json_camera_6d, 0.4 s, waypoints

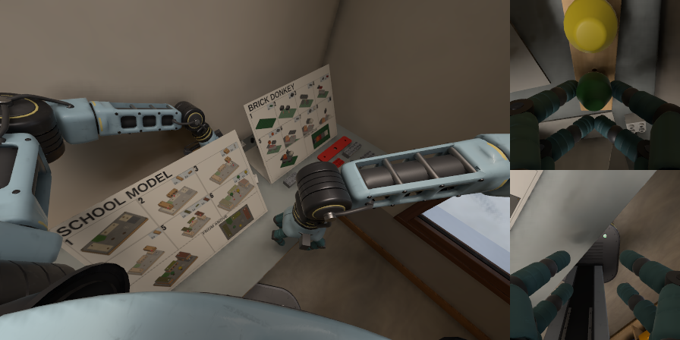R 99 163 447, 0 60 80, 98 14 -10, 45, tips 18 -30 131, 19 31 131, -19 30 131, -19 -31 131. L -123 -48 695, 28 46 84, -42 -73 54, 24, tips 19 19 131, 19 -21 131, -19 -7 127, -19 6 127. Base. Camera 590, 0 -59 -80
{"right": {"position": [0.099, 0.163, 0.447], "rotation": [0.173, -0.791, 0.587, 0.985, 0.139, -0.104], "gripper": 0.045, "thumb": [0.018, -0.030, 0.131], "index": [0.019, 0.031, 0.131], "middle": [-0.019, 0.030, 0.131], "ring": [-0.019, -0.031, 0.131]}, "left": {"position": [-0.123, -0.048, 0.695], "rotation": [-0.864, 0.503, 0.010, -0.419, -0.730, 0.541], "gripper": 0.024, "thumb": [0.019, 0.019, 0.131], "index": [0.019, -0.021, 0.131], "middle": [-0.019, -0.007, 0.127], "ring": [-0.019, 0.006, 0.127]}, "base": [0.000, 0.000, 0.000]}

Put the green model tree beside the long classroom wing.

{"right": {"position": [0.099, 0.163, 0.447], "rotation": [0.173, -0.791, 0.587, 0.985, 0.139, -0.103], "gripper": 0.045, "thumb": [0.018, -0.031, 0.131], "index": [0.019, 0.030, 0.131], "middle": [-0.019, 0.030, 0.131], "ring": [-0.019, -0.030, 0.131]}, "left": {"position": [-0.123, -0.079, 0.652], "rotation": [-0.864, 0.503, 0.010, -0.419, -0.730, 0.541], "gripper": 0.009, "thumb": [0.019, 0.008, 0.128], "index": [0.019, -0.004, 0.125], "middle": [-0.019, -0.003, 0.126], "ring": [-0.019, 0.003, 0.126]}, "base": [0.000, 0.000, 0.000]}
